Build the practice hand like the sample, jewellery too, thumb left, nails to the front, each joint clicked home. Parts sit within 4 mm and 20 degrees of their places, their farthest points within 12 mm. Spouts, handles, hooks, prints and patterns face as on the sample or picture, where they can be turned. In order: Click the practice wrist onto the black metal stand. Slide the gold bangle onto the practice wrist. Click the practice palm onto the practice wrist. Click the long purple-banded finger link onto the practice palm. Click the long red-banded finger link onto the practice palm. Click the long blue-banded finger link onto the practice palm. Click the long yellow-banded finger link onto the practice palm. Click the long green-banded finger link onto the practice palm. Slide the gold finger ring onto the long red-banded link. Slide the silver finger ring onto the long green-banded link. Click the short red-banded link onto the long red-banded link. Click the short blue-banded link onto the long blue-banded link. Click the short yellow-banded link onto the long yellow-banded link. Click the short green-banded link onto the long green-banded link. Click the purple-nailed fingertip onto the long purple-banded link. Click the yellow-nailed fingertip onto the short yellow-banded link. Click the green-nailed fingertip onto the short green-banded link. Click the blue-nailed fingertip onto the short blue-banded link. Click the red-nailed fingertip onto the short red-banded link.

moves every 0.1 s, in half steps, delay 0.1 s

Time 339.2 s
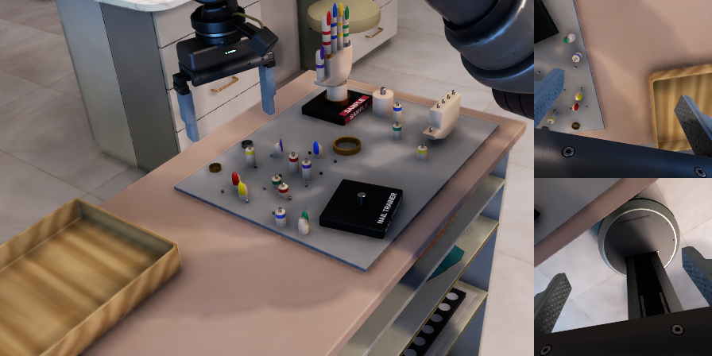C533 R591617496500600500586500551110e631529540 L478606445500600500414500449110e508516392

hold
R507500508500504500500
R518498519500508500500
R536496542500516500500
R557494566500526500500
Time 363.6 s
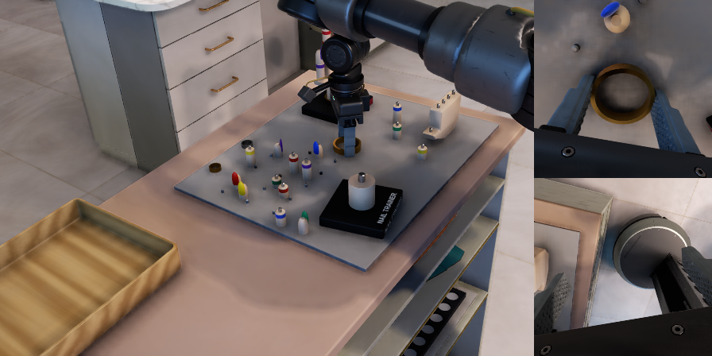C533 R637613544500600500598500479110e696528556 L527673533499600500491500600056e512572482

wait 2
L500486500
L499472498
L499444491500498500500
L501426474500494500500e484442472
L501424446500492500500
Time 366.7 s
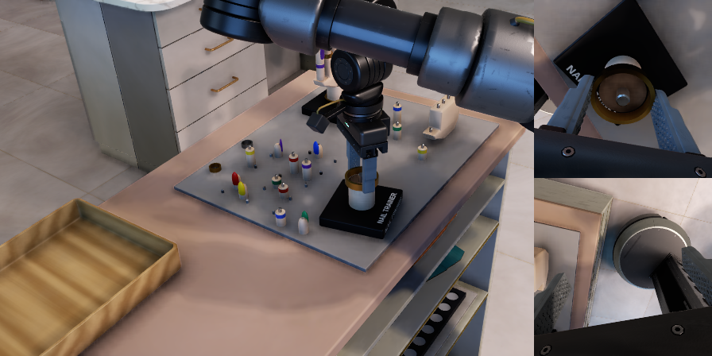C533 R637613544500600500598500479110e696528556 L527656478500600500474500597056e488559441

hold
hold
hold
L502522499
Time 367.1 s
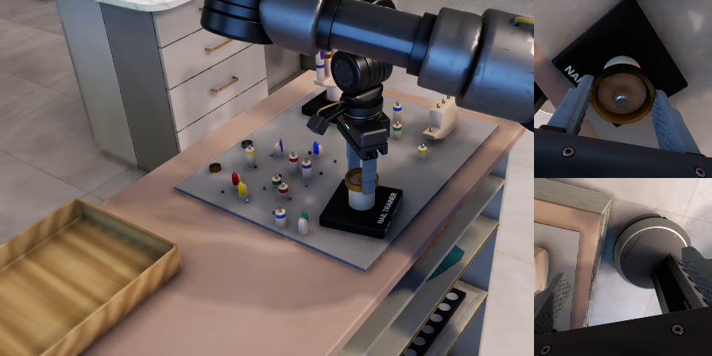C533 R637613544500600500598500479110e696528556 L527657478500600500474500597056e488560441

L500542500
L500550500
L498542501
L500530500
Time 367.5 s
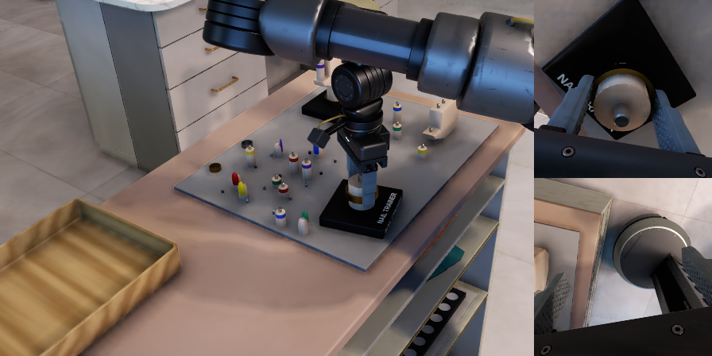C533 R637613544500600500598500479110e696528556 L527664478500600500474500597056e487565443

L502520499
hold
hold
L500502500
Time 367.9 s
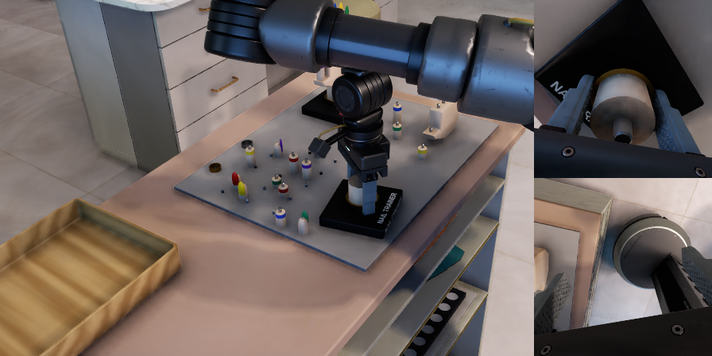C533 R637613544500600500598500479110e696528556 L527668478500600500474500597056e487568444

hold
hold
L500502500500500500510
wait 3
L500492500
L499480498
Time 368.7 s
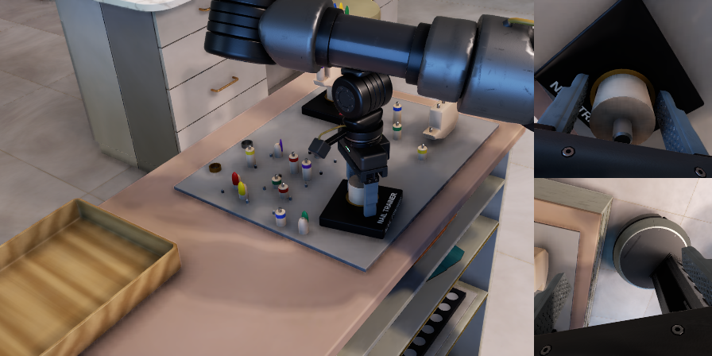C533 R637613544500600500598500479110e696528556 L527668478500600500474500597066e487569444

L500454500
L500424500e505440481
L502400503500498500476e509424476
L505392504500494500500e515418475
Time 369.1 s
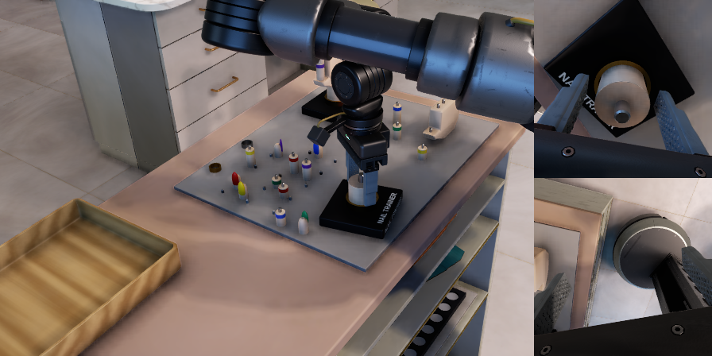C533 R636613544500600500598500479110e696528556 L527660478500600500474500597066e488562442

L520404523500488500500e523426500
L540430548500482500500e537442543
L558466575500478500500e547464584
L568494588499476498500
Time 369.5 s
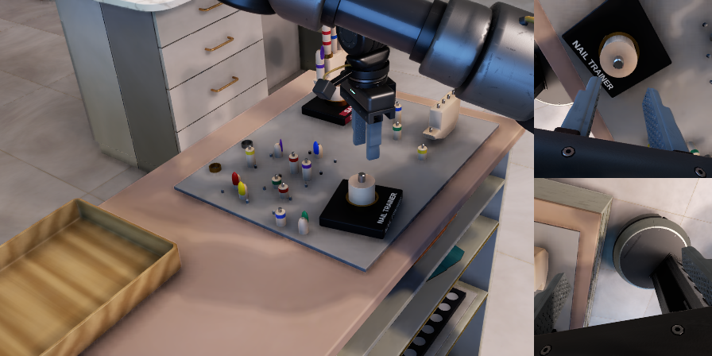C533 R637613544500600500598500479110e696528556 L531641482499600501467499594042e492548442

L572510592499476498500
L572516592500476500500
L572518592500476500500
L572518592500476500500e573510594
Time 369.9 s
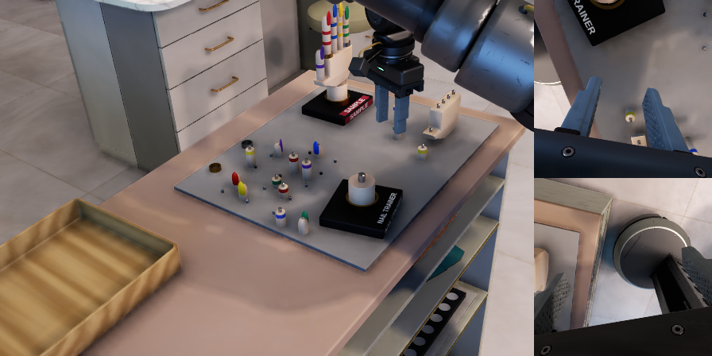C533 R637613544500600500598500479110e696528557 L545641500500600500452500588042e503547463

L571518590502476499500e575514584
L571516590503476501500
L574516591502476499500
L571516590502476499500
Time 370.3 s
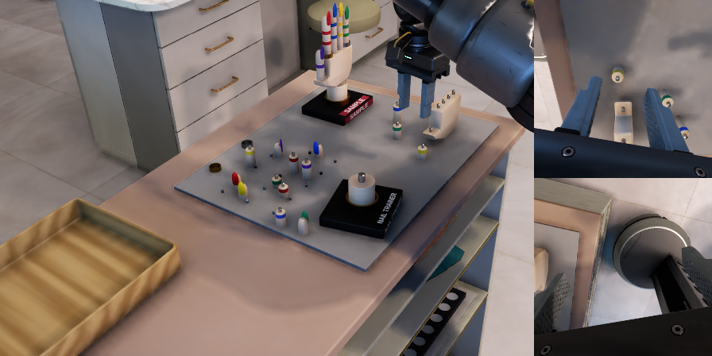C533 R637613544500600500598500479110e696528556 L559645518500600500438500578042e518550480

L570516589500476500500
L566516584501478502500
L556514572503482501500
L538508549503486501500e556510528
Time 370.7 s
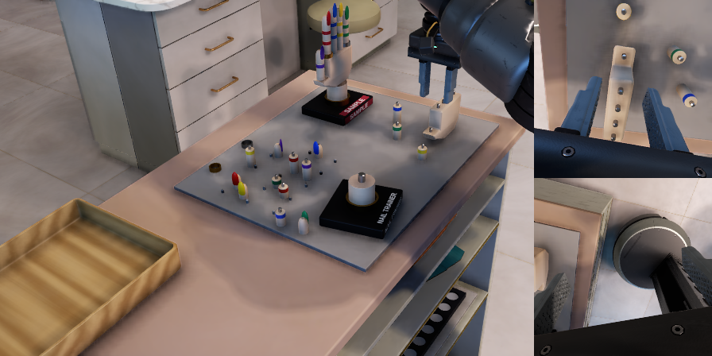C533 R637613544500600500598500479110e696528556 L573648535500600499426500567042e535556494

L521504527
hold
hold
hold
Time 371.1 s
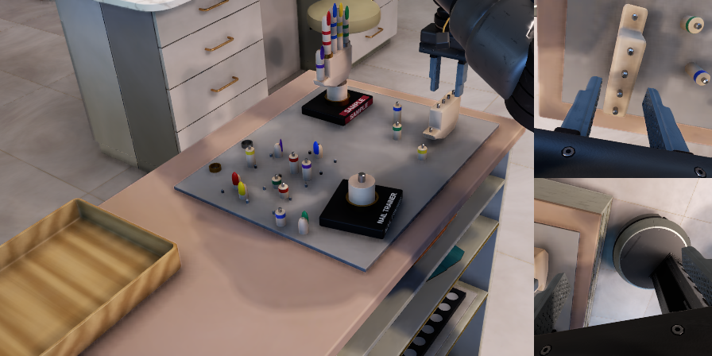C533 R637613544500600500598500479110e696528556 L579649543499600500422499563042e543557498

L500500500
L500502500
L500514500500498500500
L499530498
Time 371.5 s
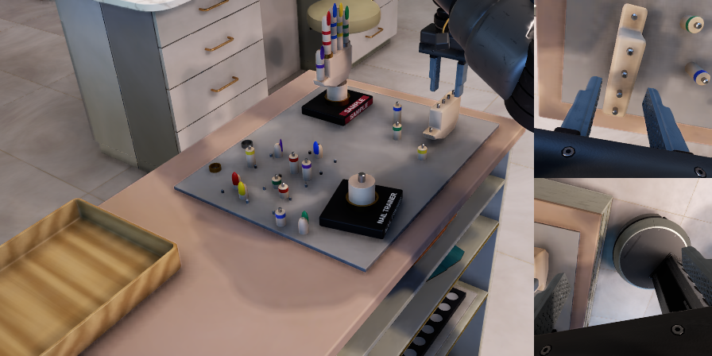C533 R637613544500600500598500479110e696528556 L579650543499600500422499563042e543557498

L499554498
L499570498
L499566498
L500546500
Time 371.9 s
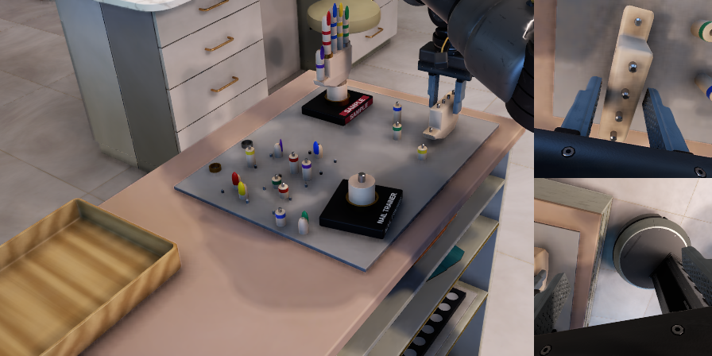C533 R637613544500600500598500479110e696528556 L579661542499600500422500562042e543564499

L499522498
L499508498
hold
L500500500500500500460
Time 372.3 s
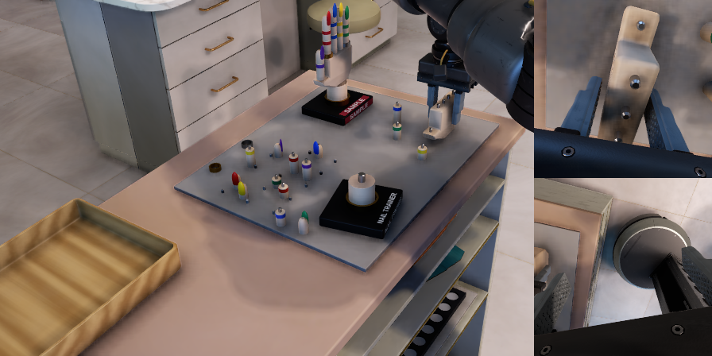C533 R637613544500600500598500479110e696528556 L578665542499600500422499562042e543569500

L500500500500500500460
L500500500500500500460
L500500500500500500471
hold
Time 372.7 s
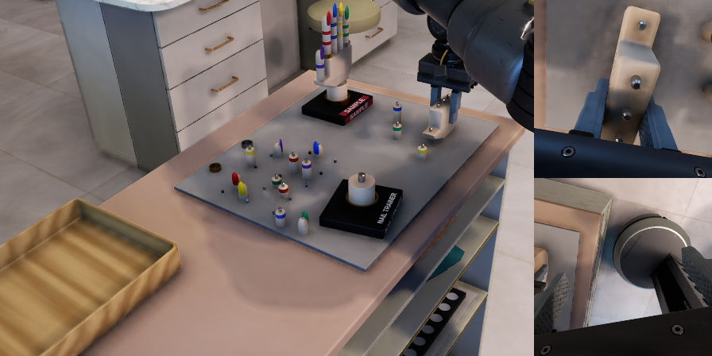C533 R637613544500600500598500479110e696528556 L578665542499600500422499562028e543569500

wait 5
L500484500
L498466497
L486440485500498500500e478450483
L474424467500494500500
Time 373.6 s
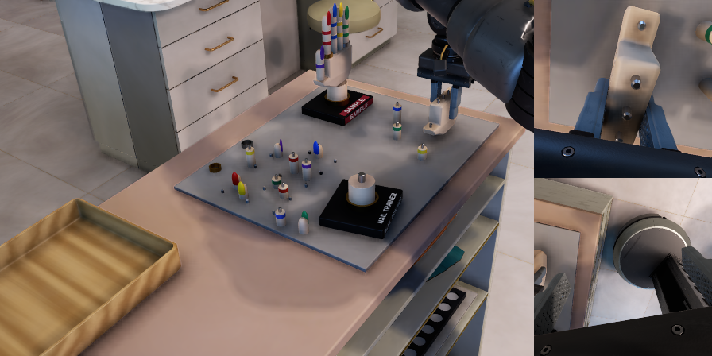C533 R637613544500600500598500479110e696528556 L578661542500600500422500562028e542567500

L454428441500492500500
L439446420499490498500
L429466410499490498500
L424474406500490500500e406472427
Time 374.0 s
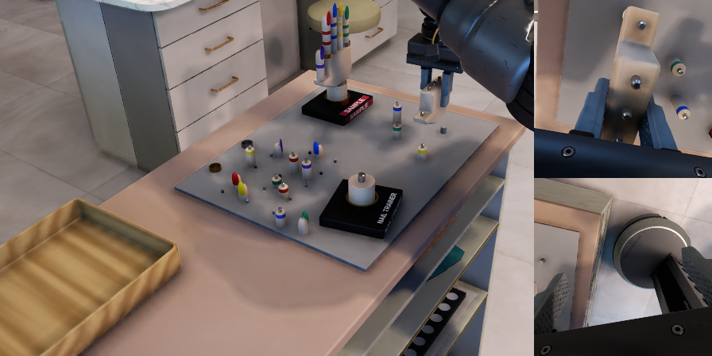C533 R637613544500600500598500479110e696528556 L569649530500600501418499557028e531557492

L426478405498492501500e414474425
L426478405498492501500e421478421
L428480405497492499500e423482415
L426480405498490501500
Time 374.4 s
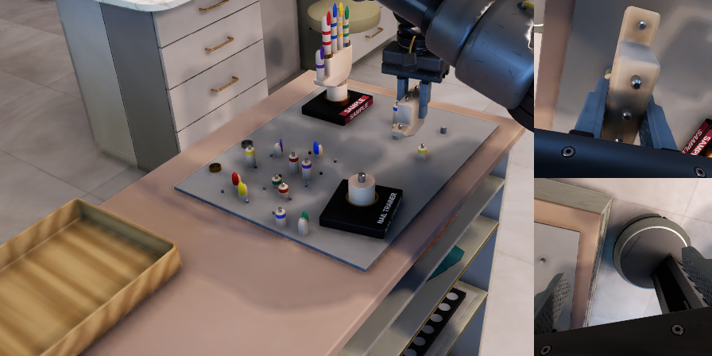C533 R637613544500600500598500479110e696528556 L554644512500600501415499553028e513552477

L426480405498490501500
L424480406500490500500
L429480410499492498500
L433482414500492500500e456482394
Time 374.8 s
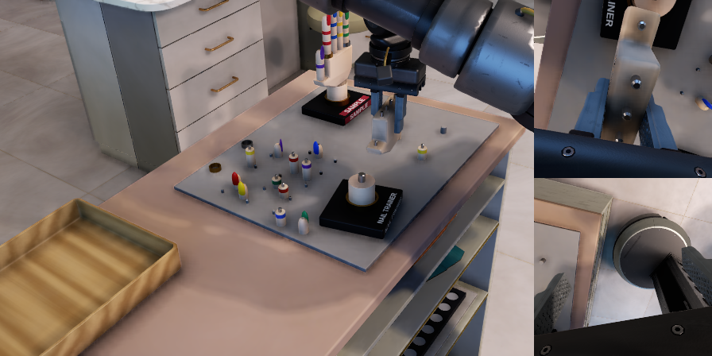C533 R637613544500600500598500479110e696528557 L539641493500600501412499547028e499550458

L446490427498494501500e473474411
L458498444498494501500e480486431
L472508463e484504456
L482512478
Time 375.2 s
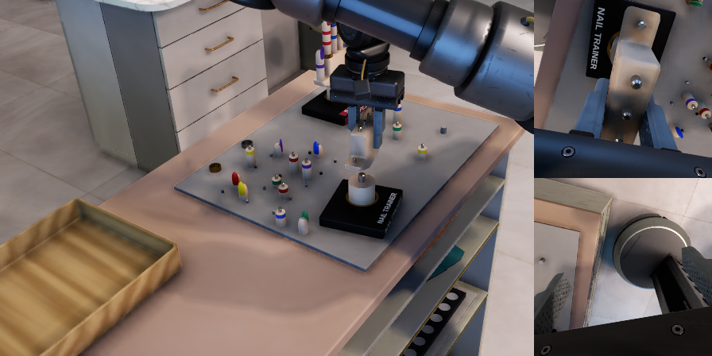C533 R637613544500600500598500479110e696528556 L529639480500600500410500543028e491547439

L492510491500498500500
L498504497
hold
hold
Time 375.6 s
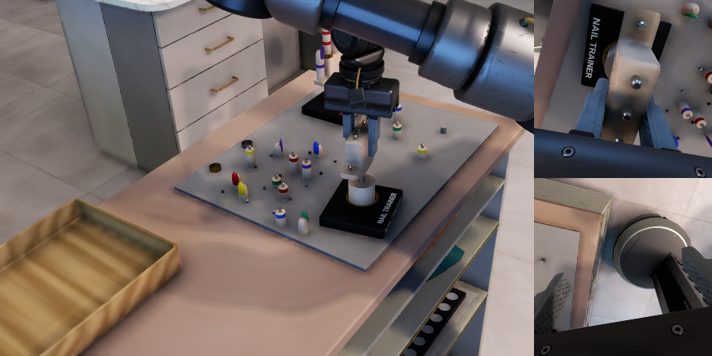C533 R636613544500600500598500479110e696528556 L527641478500600500409500542028e490549436

L502506499
L499512498
L499514498
L500510500
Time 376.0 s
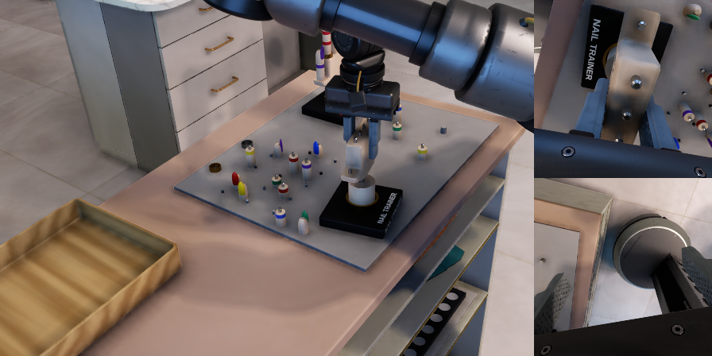C533 R637613544500600500598500479110e696528556 L527643478500600500409500542028e490550436

L502510499
L502510499
L500512500
L500514500
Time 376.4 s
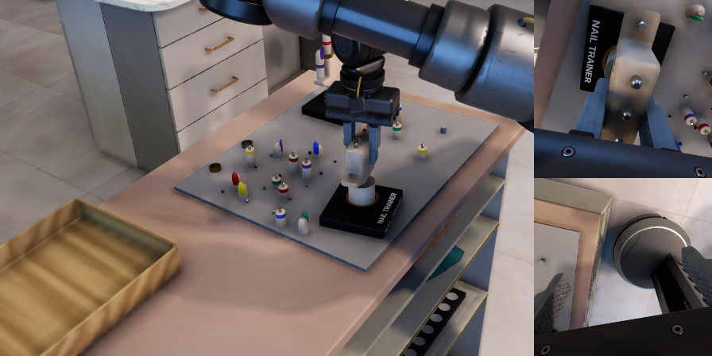C533 R637613544500600500598500479110e696528556 L528645478500600500409500542028e489551437

L500514500
L500512500
hold
L500502500
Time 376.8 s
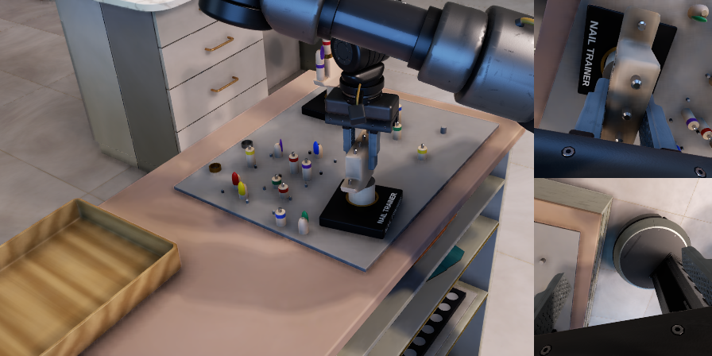C533 R637613544500600500598500479110e696528556 L527648478500600500409500542028e489553438

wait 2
L498510501
L497516502
L496524500
L496530500
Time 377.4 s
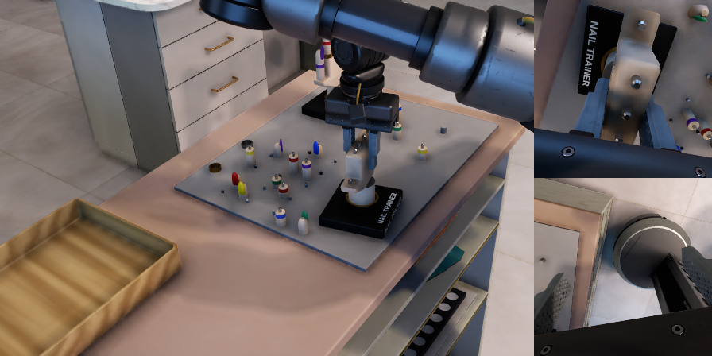C533 R637613544500600500598500479110e696528556 L528648478500600500409500542028e489554438

hold
hold
hold
hold
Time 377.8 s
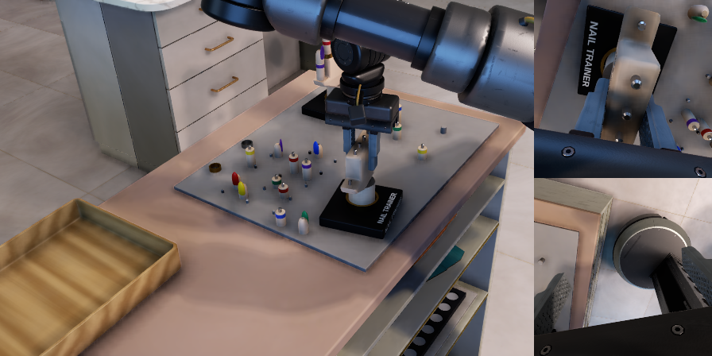C533 R637613544500600500598500479110e696528557 L527648478500600500409500542028e488554438

L498516501
L500504500
L500500500
L502496499
hold
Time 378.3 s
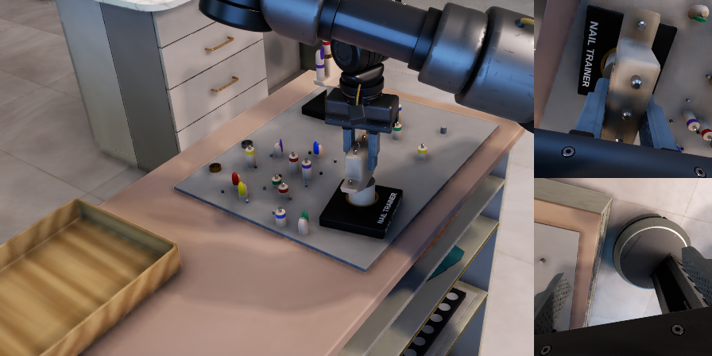C533 R637613544500600500598500479110e696528556 L527648478500600500409500542028e489554438

hold
hold
L503498501500500500510
L503498501500500500509
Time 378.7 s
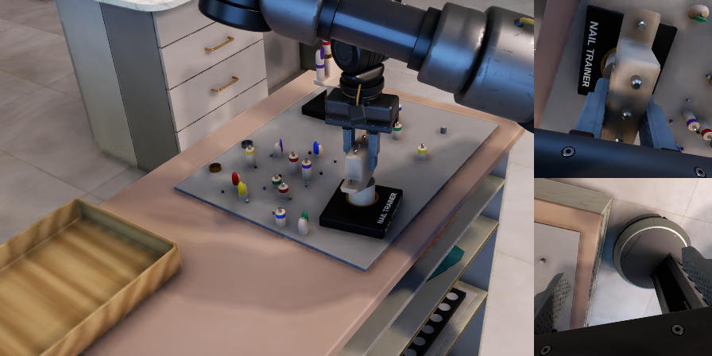C533 R636613544500600500598500479110e696528556 L527648478500600500409500542028e489554438

hold
hold
L497498499
L499486498
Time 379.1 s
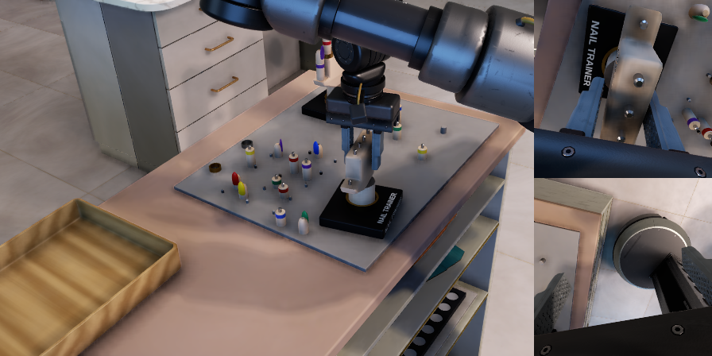C533 R637613544500600500598500479110e696528556 L528648478500600500409500542037e489554438

L500468500e505472488
L502438499e511452480
L499416503500500500492e515440470
L490414515500492500500
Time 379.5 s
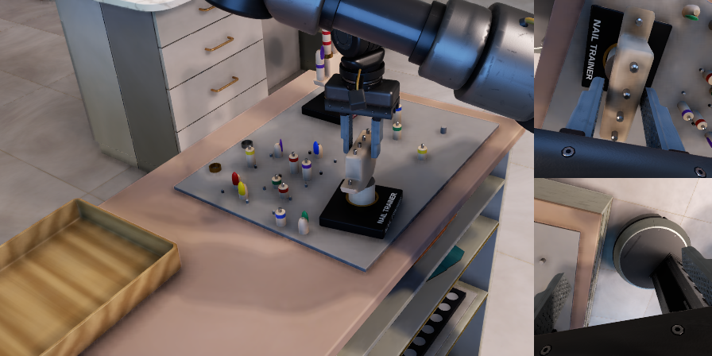C533 R637613544500600500598500479110e696528556 L528639478500600500409500542037e490549436

L476434530500482500500
L458478555500476500500
L443518573500472500500
L436548581498470501500
